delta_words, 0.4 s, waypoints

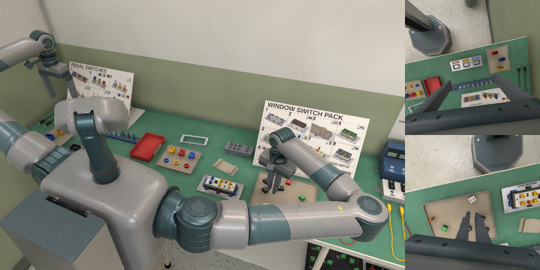R 252 919 757, -1 100 0, -75 -1 66, 15. L -625 692 1097, 0 100 0, -91 0 42, 128. Base. Camera 992, -2 64 77, 100 3 0

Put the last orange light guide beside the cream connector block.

R right 131 down 6 near 52 cw 17 tipright 1 L right 1 tipaway 0 B500500500
